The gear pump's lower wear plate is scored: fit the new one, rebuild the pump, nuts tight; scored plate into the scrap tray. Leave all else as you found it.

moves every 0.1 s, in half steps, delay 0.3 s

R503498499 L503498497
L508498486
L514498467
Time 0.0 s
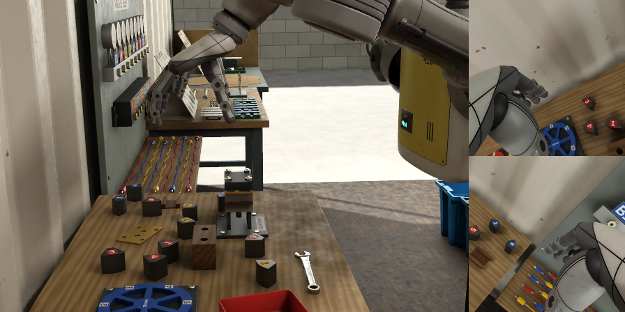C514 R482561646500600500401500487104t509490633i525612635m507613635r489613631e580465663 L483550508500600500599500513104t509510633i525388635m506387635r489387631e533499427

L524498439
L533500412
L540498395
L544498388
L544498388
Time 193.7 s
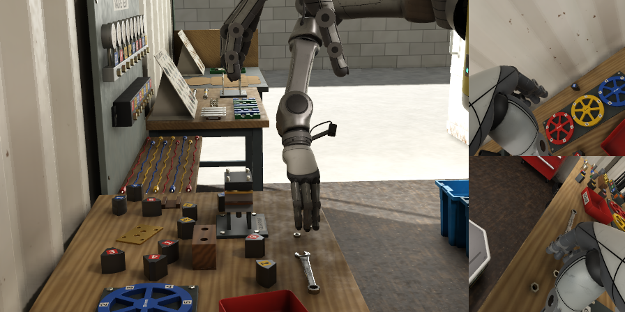C514 R539615565500600500501500400104t509490633i524612635m506613635r489613631e557506648 L515520429500600500600500500104t509510633i525388635m506387635r489387631e602473366

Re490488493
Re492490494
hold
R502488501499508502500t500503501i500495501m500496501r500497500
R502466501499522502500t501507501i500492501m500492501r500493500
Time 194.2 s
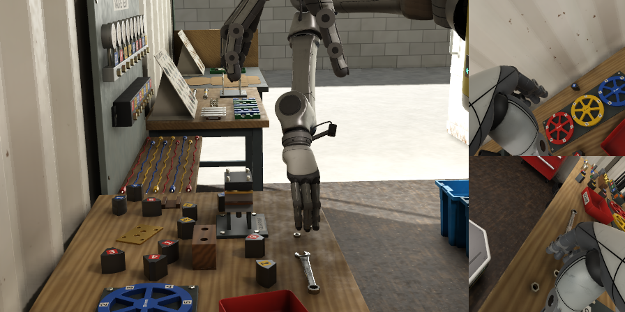C514 R539615565500600500501500400104t509490633i524612635m506613635r489613631e554502646 L515520429500600500600500500104t509510633i525388635m506387635r489387631e602472366

R504436502500542500500t502510501i500489500m500490500r500490500e546468535
R502406501500562500500t502510500i500490500m500489500r500490500
R495394502500580500500t502509500i501492500m500490500r500490500
R477392503499592502500t500503500i501497500m500496500r500495500
R445418507499594502500t501503500i500497500m500497500r500496500e525492513
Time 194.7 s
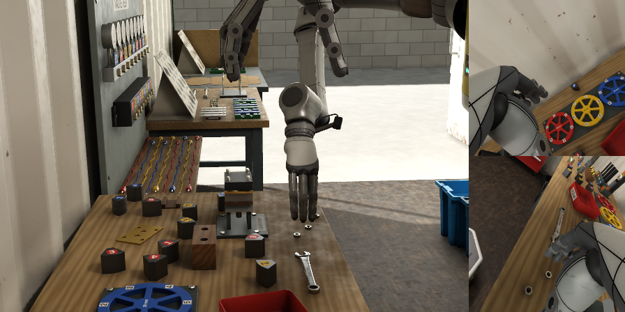C514 R539606565501600500480500402088t510499634i524601636m506604636r489604631e563496653 L515520429500600500600500500104t509510633i525388635m506387635r489387631e602472366

R409458509499590502500i499500500m500499500
R383486509499586502500t500507500i500498500m500498500
R377498508501586503500t500500499i500499500e426524455
R389506509501576503500t500501500e424520448
R413518506501560503500t500498500
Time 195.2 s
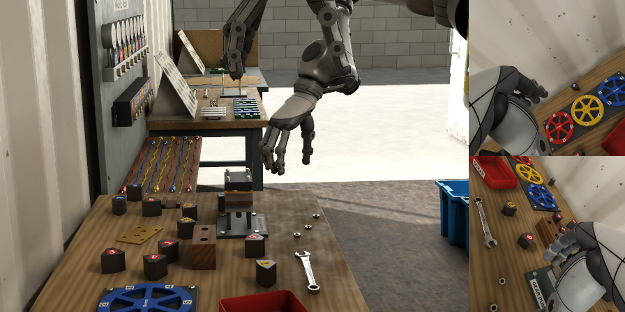C514 R525587567501600500415500447074t511506634i524596636m506596636r489596631e567495655 L515520429500600500600500501104t509510633i525388635m506387635r489387631e601472367

R444530504501540503500
R476538501501520503500
R494532499
R500516500
hold
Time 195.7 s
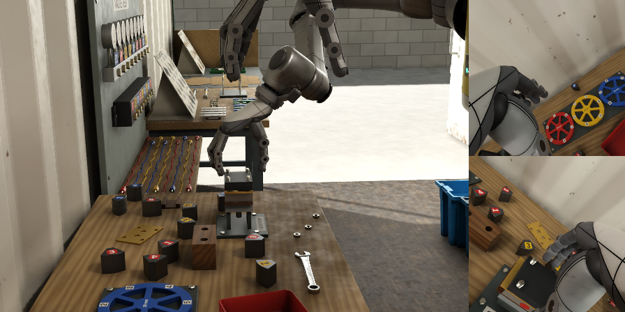C514 R503590569501600500400501496072t511507634i525595636m506595636r489596631e554500646 L515520429500600500600500500104t509510633i525388635m506387635r489387631e602472366

hold
hold
hold
hold
R500498500
hold
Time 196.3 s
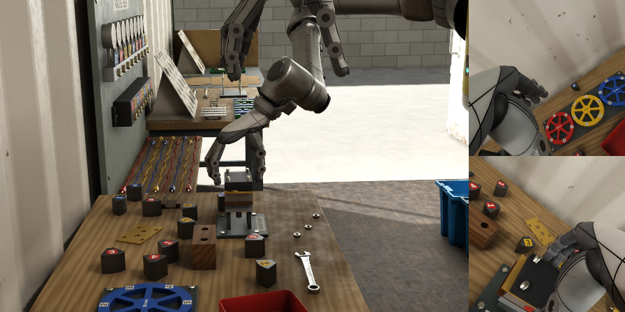C514 R502595569500600500400500499072t511507634i525595636m506595636r489596631e553504645 L515520429500600500600500500104t509510633i525388635m506387635r489387631e602472366

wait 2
Rt500503500i500498500m500497500r500497500
Rt501504500i500496500m500495500r500495500
Rt501504500m500495500r500495500
Rt501504500i500496500m500495500r500495500
Rt501504500i500496500m500495500r500495500
Rt501504500i500496500m500495500r500495500
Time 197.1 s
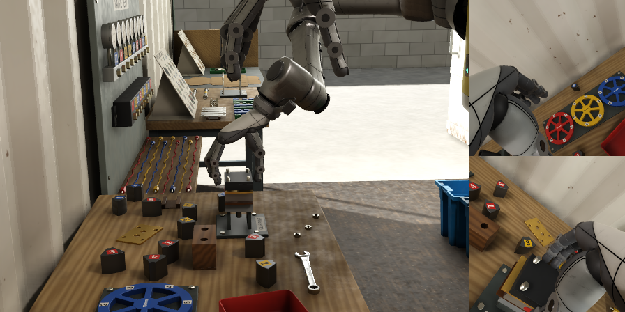C514 R502595569500600500400500499065t512510634i525591636m506591636r489591631e553504645 L515520429500600500600500500104t509510633i525388635m506387635r489387631e602472366

Rt501504500i500495500m500494500r500495500
Rt500499500i500495500m500498500r500495500
Ri500495500m500500499r499500500
Rt500508500i500497500m500497499r500499500
Rt502522497i499492498m500494498r500498500
Rt503533493i499485497m500490498r500495499
